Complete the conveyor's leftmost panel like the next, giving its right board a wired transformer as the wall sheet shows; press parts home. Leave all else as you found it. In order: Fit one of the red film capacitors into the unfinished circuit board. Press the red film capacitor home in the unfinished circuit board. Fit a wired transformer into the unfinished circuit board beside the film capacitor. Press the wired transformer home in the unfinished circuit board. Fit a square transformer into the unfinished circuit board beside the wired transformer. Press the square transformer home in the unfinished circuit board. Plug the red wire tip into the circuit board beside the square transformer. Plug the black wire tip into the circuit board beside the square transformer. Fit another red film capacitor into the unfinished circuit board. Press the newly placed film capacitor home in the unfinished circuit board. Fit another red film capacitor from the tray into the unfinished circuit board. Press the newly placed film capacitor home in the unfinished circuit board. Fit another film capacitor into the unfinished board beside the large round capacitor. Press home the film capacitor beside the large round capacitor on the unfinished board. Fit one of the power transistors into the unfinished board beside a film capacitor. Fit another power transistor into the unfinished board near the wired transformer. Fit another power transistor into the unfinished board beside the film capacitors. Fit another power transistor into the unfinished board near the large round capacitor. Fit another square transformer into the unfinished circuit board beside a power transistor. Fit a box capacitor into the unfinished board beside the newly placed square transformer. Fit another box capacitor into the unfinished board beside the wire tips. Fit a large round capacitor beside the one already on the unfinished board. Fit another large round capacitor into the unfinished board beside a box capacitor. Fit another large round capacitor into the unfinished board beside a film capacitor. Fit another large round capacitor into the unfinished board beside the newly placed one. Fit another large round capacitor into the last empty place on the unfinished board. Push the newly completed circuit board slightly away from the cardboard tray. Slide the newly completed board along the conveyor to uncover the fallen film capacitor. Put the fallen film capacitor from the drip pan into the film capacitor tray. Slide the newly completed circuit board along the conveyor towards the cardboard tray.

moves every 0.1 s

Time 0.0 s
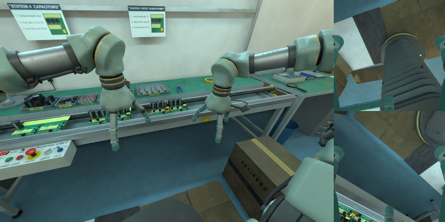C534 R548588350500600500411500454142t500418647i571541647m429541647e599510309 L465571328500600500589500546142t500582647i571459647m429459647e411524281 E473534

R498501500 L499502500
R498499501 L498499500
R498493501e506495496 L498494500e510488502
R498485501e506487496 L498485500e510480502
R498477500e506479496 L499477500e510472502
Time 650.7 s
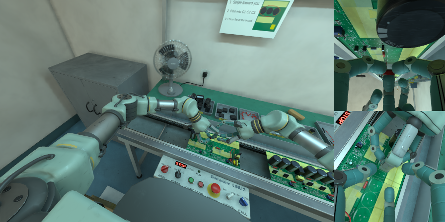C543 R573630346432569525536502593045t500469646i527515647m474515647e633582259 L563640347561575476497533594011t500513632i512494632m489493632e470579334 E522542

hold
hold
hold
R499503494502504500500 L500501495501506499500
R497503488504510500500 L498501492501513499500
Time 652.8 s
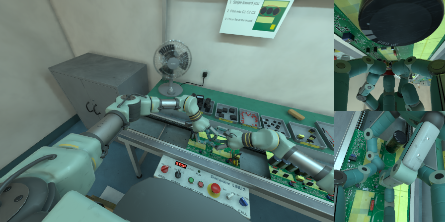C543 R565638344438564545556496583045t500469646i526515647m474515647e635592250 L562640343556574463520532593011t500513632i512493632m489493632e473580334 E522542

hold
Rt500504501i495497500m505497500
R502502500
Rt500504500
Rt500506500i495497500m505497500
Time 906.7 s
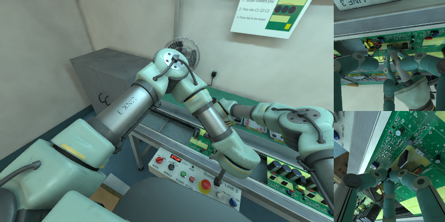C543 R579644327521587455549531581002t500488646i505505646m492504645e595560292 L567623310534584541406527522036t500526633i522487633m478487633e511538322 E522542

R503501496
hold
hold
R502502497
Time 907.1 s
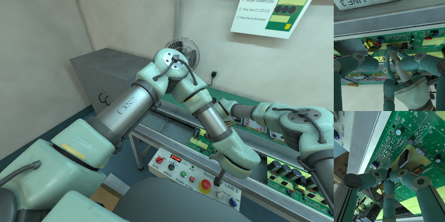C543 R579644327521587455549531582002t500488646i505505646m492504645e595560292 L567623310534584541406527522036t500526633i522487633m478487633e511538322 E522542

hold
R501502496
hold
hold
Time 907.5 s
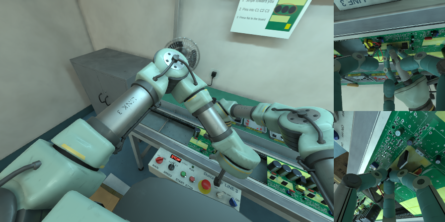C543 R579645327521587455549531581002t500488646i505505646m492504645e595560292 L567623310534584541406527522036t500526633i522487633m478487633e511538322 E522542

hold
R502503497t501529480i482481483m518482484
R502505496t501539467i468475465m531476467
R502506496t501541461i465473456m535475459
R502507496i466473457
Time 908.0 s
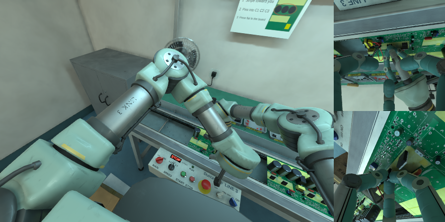C543 R579645327521587455549531581000t500490645i503505645m493504645e595561292 L567623310534584541406527522036t500526633i522487633m478487633e511538322 E522542

R502508496t501539465i467473458
R502510495
R502511495
R502512495i468473460
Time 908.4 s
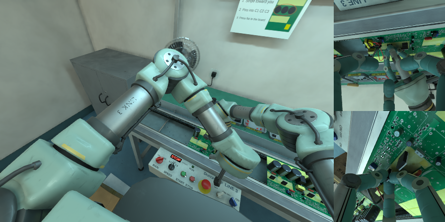C543 R580646328521587455549531582000t500489645i502504644m492504644e594562293 L567623311534584541406527522036t500526633i522487633m478487633e511538323 E522542

R502512495500500500500t500537470i464476452m539478454
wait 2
R502512495i464476453m539478455
hold
R502511495
R502507495
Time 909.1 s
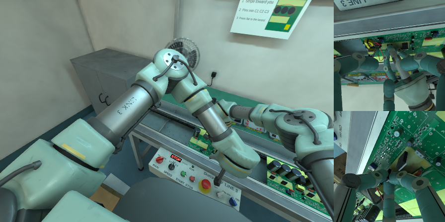C543 R580646328521587455549531582000t500489645i502504644m492504644e594562293 L567623311534584541406527522036t500526633i522487633m478487633e511538323 E522542

R502503496t500530479i470480467m533482469
R502502496t500511494i488492491m513492492
Rt500499500i501500500m499500500
Rt500498500i501501500m498501500
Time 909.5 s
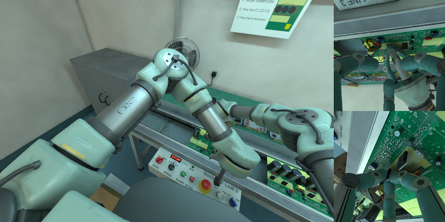C543 R579645327521587455549531582003t500487646i503505645m491505645e594561292 L567624310534585541406527522036t500526633i522487633m478487633e511538322 E522542

Rt500499500i501501500
L502501500
Ri501500500
R502500496t500500499
R502496496
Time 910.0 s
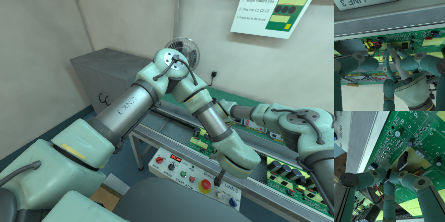C543 R579646327521587455549530582006t500486646i503506645m490506645e595561292 L567623310534584541406527522036t500526633i522487633m478487633e511538322 E522542

R502491496i501500500
R501487497
R501483496i500499499
R501481496t500502500
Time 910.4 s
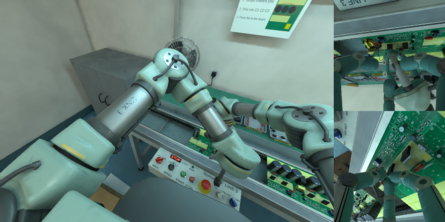C543 R579641327521587455549530582007t500486645i505508645m490506645e596557292 L567623310534584541406527522036t500526633i522487633m478487633e511538322 E522542

R502486496i499497498
Rt500500501i505501501m499501501
R502500497t500498501i506502501m498501501
Rt500498501i507502502
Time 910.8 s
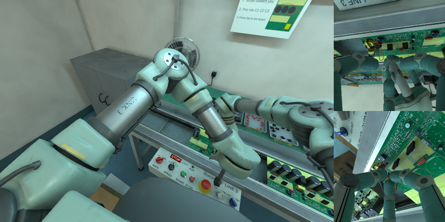C543 R579637327521587455549531582008t500487645i508506645m489506645e597554292 L567623310534584541406527522036t500526633i522487633m478487633e511538322 E522542

Rt500498501m498501501
R502499497m498501501 L500500501500499500500t500504500i504498500m496498500
R502487497 L491498503495490497500t500508504i511494508m489494508
R502473497t500498501i502501501m498502501 L481495506490481494500t500515511i517491513m482490514
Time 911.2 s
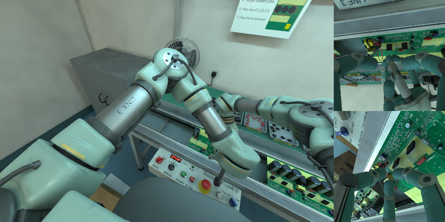C543 R579636327521587455549531582013t500485646i512507646m487507646e597553291 L566623310534585541406528519043t500529633i525485634m475485634e510538323 E522542

R502464496501501499500t500498500 L474494508486474492500t500526513i521488512m477487513
R502464494502503499500 L472493508486472492500t500526509i524486507m476487507
R503472491504509497500 L473493508486472493500t500528504i525486502m476487502
R504481488507514495500i501500500 L473493508486472493500t500528501i525485500m476486500
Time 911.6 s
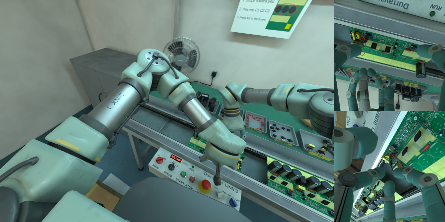C543 R579623326520588457553528580016t500483646i513508647m486508647e601543289 L555620313530588536410538480104t500559647i552470647m447470647e498540329 E522542

R505487486509518494500 L473494508486471493500t500523500i519489499m482489499
R505490485510519494500 L473494508487471494500e426514523
R505490486510520494500 L473494508488470494500i504498500
R504491486509520495500 L472493508488470495500
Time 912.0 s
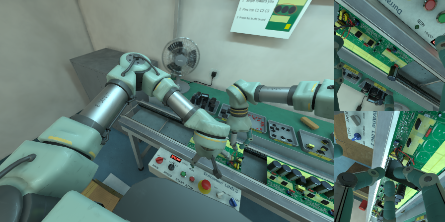C543 R580618322517591463572514568017t500483646i514508647m486508647e610538283 L544618316525592530428539443142t500582647i571459646m429459646e484544335 E522542

R504490486509520495500 L472493509488470495500
R504490486509520496500 L472493508488470495500
R504490486509520496500 L473494508489470496500
R505491486508520497500 L473494507489470497500
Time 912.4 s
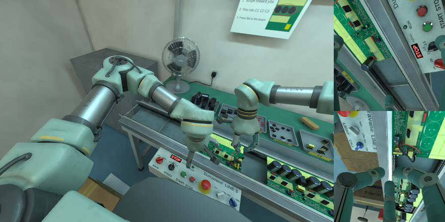C543 R581614317514594470588502548017t500483646i514508647m486508647e618535277 L533615319521595525459532415142t500582646i571459647m429459646e471546337 E522542

R505490486508520497500 L473493507489470497500
R505490486508520497500 L473493507490469497500
R504490487508520497500 L473493507490469498500
R504491487508521498500 L472494507491469498500
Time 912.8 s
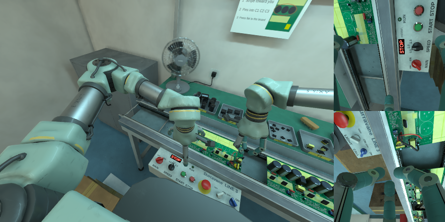C543 R582610313511597477597495524017t500483646i514508647m486508647e625533270 L522612321516597519497520402142t500582646i571459647m429459646e459548338 E522542

R505491487508521498500 L472494508491469499500
R505491486508521499500 L473494508491469499500
R505490486507521499500 L473493507491468500500
R505490487507521500500 L473493507492468500500
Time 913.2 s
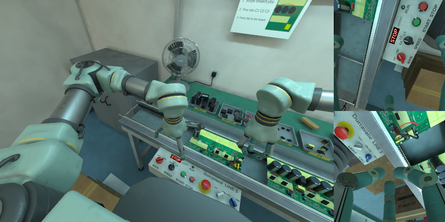C543 R583607308508598484600492496017t500483646i514508647m486508647e632532263 L511609324511598513536508407142t500582646i571459647m429459646e447549337 E522542

R505490487507521500500e494497506 L473493507493468501500
R505491487507521500500 L473493507493469501500
R505491487506521501500 L474493507493469501500
R505491487506521501500 L473493507493468502500
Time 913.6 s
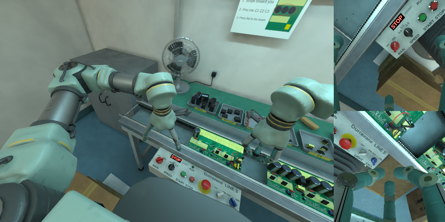C543 R584603304504600492595493469017t500483646i514508647m486508647e638533255 L500606327506600508570501429142t500582646i571459647m429459646e437550334 E522542

R505490487506521501500 L473494507494468503500
R505491487506520501500 L475494506495470503500
R504494491504514502500 L484496504497480502500
hold
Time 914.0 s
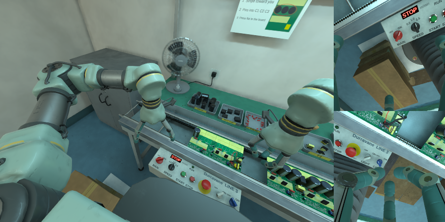C543 R585599300501600498584498446017t500483646i514508647m486508647e642534248 L490604330502600502591499459142t500582646i571459647m429459646e428550331 E522542

hold
hold
hold
L502501498500500500500
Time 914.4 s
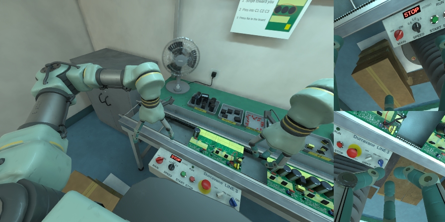C543 R585599300501600498584499445017t500483646i514508647m486508647e642534248 L490604330501600502592500461142t500582646i571459647m429459646e428549331 E522542

L502500498
R503501500
hold
L503501499
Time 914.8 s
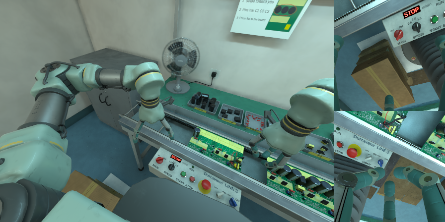C543 R585599300501600498584499445017t500483646i514508647m486508647e642534248 L490604330501600502592500461142t500582646i571459647m429459646e428549331 E522542

hold
hold
R503499497501504500500 L497500500499494501500
R503498495502507500500 L493498501498489501500
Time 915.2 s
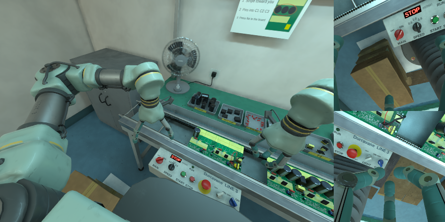C543 R585599300501600499582499443017t500483646i514508647m486508647e642534247 L489604330501600502594500465142t500582646i571459647m429459646e428549331 E522542

R503498495502506501500 L493498501498490501500
L498499500
hold
hold
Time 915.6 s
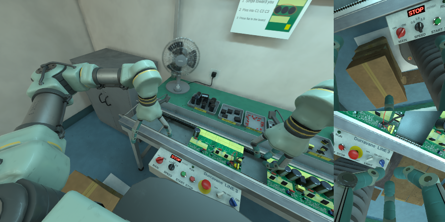C543 R585598299500600500580500440017t500483646i514508647m486508647e643534246 L487603331500600500596500471142t500582646i571459647m429459646e426549330 E522542

hold
hold
R502500500
L503500497
hold
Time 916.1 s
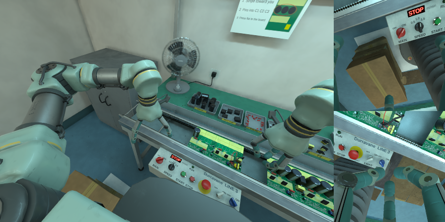C543 R585598299500600500580500440017t500483646i514508647m486508647e643534246 L487603330500600501596500471142t500582646i571459647m429459646e426549330 E522542

hold
hold
hold
L502501499 B500497494
B500492483
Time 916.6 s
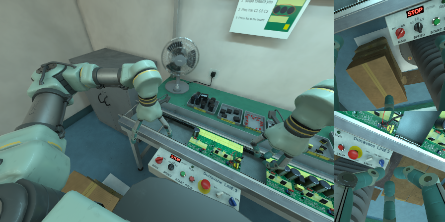C543 R585598299500600500580500440017t500483646i514508647m486508647e644534247 L488603330501600500596500471142t500582646i571459647m429459646e426549330 E522542

B501487469
B501482457
B501477446
B501472438
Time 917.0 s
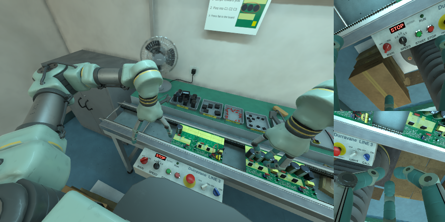C543 R586598299500600500580500440017t500483646i514508647m486508647e644534245 L488603330500600500596500471142t500582646i571459647m429459646e427549330 E522542

B501470430
B500468425
B500466422
B500465421
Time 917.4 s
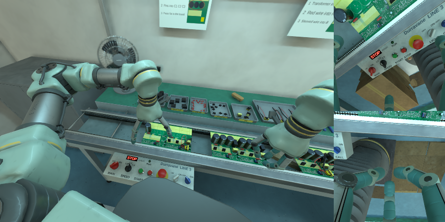C543 R585598299500600500580500440017t500483646i514508647m486508647e641534250 L487603330500600500596500471142t500582646i571459647m429459646e421549328 E522542

B500467422
B500468426
B501471432
B501469434
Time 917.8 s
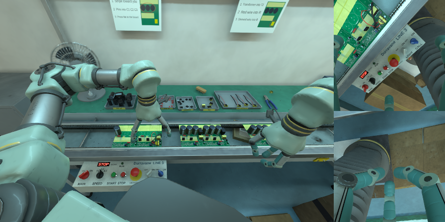C542 R583598303499600502580501440017t500483646i514508647m486508647e637535260 L485602334500600502596501471142t500582646i571459647m429459646e417551336 E522542

B501473444
B502482459
B502490473
B501496486
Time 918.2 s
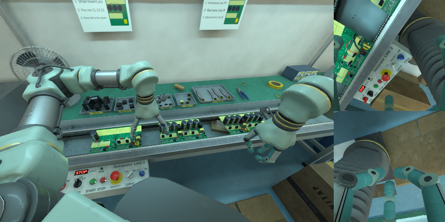C542 R580600306499600500580500440017t500483646i514508647m486508647e634535258 L483605337500600500596500471142t500582646i571459647m429459646e416552334 E522542

B501501493
B505504487
B512505473
B521505457
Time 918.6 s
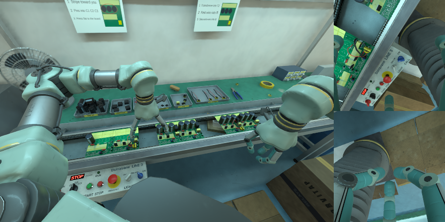C541 R582598306501600501580500440017t500483646i514508647m486508647e639535261 L484604337501600501596499471142t500582646i571459647m429459646e421552338 E522542

B529506445
B535506436
B539507430
B540507425
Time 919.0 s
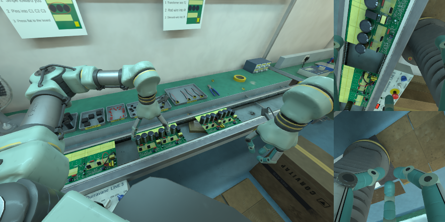C542 R583600306500600500580500440017t500483646i514508647m486508647e636536259 L485605337500600500596500471142t500582646i571459647m429459646e417552331 E522542

B539507424
B537507427
B534506434
B529505443
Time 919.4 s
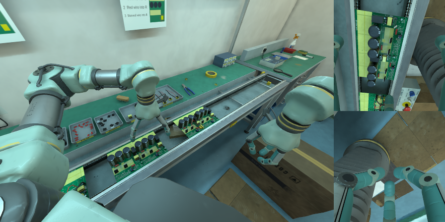C543 R582600302500600499580500440017t500483646i514508647m486508647e637534251 L484605333500600499596500471142t500582646i571459647m429459646e418551325 E522542

B523502454
B518500468
R495491473503500499500 B512498488
hold
